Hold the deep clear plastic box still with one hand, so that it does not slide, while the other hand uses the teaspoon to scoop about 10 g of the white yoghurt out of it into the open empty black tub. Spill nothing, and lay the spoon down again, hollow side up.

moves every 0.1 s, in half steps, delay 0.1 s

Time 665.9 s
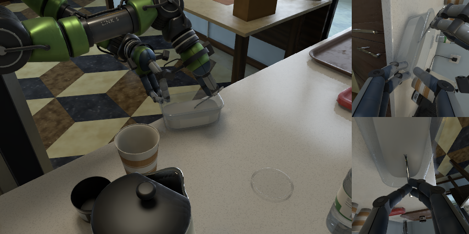C539 R519612417541589518465497594000t500495645i512504647m488505646e417556377 L487617418547555431531416455006t500514645i512487646m488495645e384554479

R498490499
R498492499
R497492501t500504498i500496498m500497499
R497494501
Rt500506497i500495497m500496498
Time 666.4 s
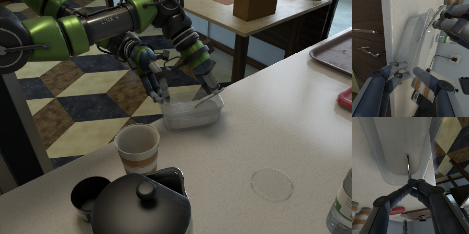C539 R519610417541590518465497594000t500496645i512503647m488504646e417556377 L487617418547555431531416455006t500514645i512487646m488495645e384554479

Rt500507497i500494497m500495498
R498498499t500508496i500493497m500493497
Rt500509496i500492497m500493497
Rt500504499i500496499m500497499
Rt500500501i500499499m500500501
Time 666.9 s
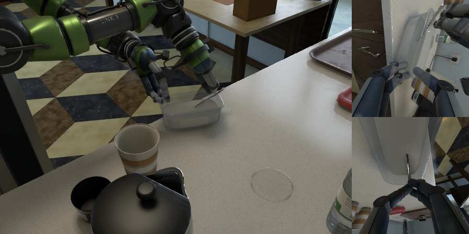C539 R519610418541589518465497594000t500497644i512503646m488504646e417556377 L487617418547555431531416455006t500514645i512487646m488495645e384554479

Ri500499499m500500501
Ri500500499
Rt500500499i500499500
Ri500499500
Rm500499499
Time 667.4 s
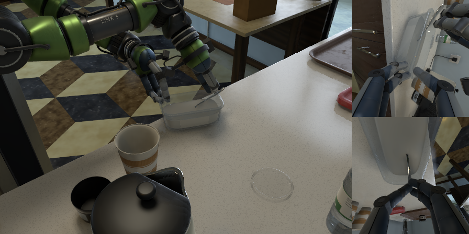C539 R519610418541589518465497594000t500496646i512505647m488505647e417556377 L487617418547555431531416455006t500514645i512487646m488495645e384554479

Rt500501500i500498499m500499499
Rt500502500m500498499
Rt500502499
Rt500502499m500499499
hold
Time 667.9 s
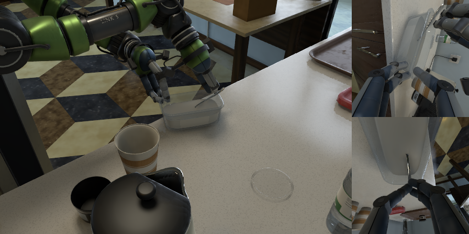C539 R519610418541589518465497594000t500495645i512504647m488504647e417556377 L487617418547555431531416455006t500514645i512487646m488495645e384554479

hold
Rm500498499
Ri500498499
hold
hold
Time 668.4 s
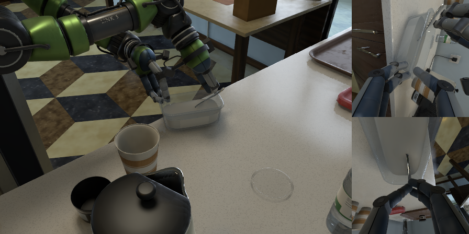C539 R519610418541589518465497594000t500495645i512504647m488504646e417556377 L487617418547555431531416455006t500514645i512487646m488495645e384554479

hold
hold
hold
hold
hold
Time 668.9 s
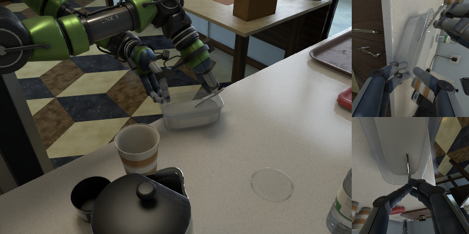C539 R519610418541589518465497594000t500495645i512504647m488504646e417556377 L487617418547555431531416455006t500514645i512487646m488495645e384554479

hold
hold
hold
hold
hold
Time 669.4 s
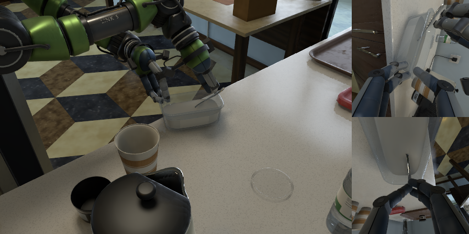C539 R519610418541589518465497594000t500495645i512504647m488504646e417556377 L487617418547555431531416455006t500514645i512487646m488495645e384554479

hold
hold
hold
hold
hold
